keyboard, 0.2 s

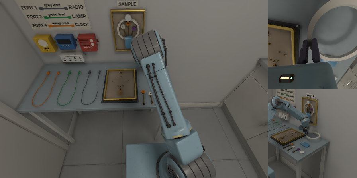R 75 606 696, -14 93 35, 93 0 37, 11. Camera 671, 0 78 62, 100 0 0

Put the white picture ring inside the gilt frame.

> a36 r7 s21 x10
